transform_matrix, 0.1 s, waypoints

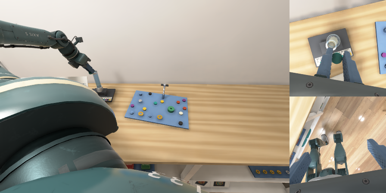R 372 -188 396, 0 0 -100, 0 -100 0, 110. L 282 700 218, 45 13 -88, 29 -96 1, 21. Base. Head 46 42. Camera 87 60 555, 52 54 -67, 72 -69 0
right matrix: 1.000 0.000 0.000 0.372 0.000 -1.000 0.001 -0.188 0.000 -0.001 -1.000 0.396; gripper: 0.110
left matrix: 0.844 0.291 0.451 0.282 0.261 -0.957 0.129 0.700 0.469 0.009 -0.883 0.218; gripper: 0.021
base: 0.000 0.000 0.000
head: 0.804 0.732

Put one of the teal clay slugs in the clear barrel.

right matrix: 1.000 0.000 0.000 0.372 0.000 -1.000 0.001 -0.188 0.000 -0.001 -1.000 0.395
left matrix: 0.844 0.291 0.451 0.304 0.261 -0.957 0.129 0.716 0.469 0.009 -0.883 0.216; gripper: 0.011
base: 0.000 0.001 0.000
head: 0.790 0.733
